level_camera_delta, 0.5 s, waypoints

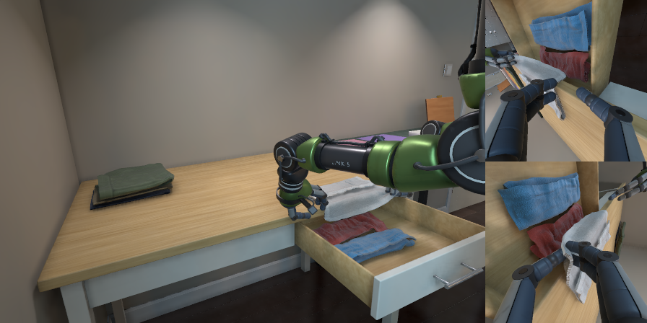R 483 357 842, -80 59 -12, -58 -81 -8, 0, tips 0 -6 143, 12 8 145, -12 8 145. L 185 341 708, 56 67 49, -75 66 -5, 29, tips 0 24 146, 12 -22 147, -12 -22 146. Base. Camera 1184, -1 26 97, 100 5 0

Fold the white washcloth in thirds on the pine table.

R500500500t500521487i500481491m500483491 L504499502499492497524t500514500i500486500m500486500 B500500500
